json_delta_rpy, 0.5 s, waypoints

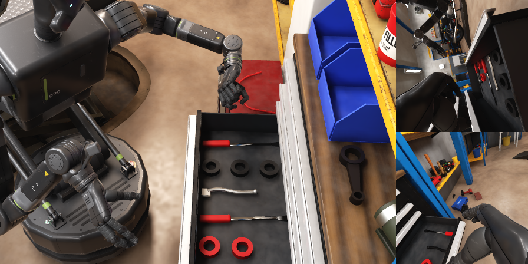R 557 -98 755, 51 61 -60, 71 -70 -10, 96, tips 15 -12 123, 21 106 124, 4 106 125, -13 107 122, -28 104 102. L 391 461 628, 89 -8 -44, 3 99 -12, 10, tips 18 -29 106, 18 -65 107, 6 -43 74, -10 -40 66, -22 -39 59. Camera 1092 -391 1740, -48 45 -75, 68 73 0

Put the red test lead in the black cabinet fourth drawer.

{"right": {"position": {"x": 0.2, "y": 0.1, "z": -0.1}, "rotation": {"roll": 0.0, "pitch": -0.1, "yaw": 0.0}}, "left": {"position": {"x": -66.3, "y": 61.1, "z": -36.9}, "rotation": {"roll": -23.5, "pitch": 2.8, "yaw": 35.0}, "thumb": {"thumb_x": 0.0, "thumb_y": 0.6, "thumb_z": -0.2}, "index": {"index_x": 0.6, "index_y": 0.2, "index_z": 0.1}, "middle": {"middle_x": 0.0, "middle_y": 0.1, "middle_z": 0.0}, "ring": {"ring_x": 0.4, "ring_y": 0.0, "ring_z": -0.2}, "little": {"little_x": 0.3, "little_y": 0.0, "little_z": -0.6}}}
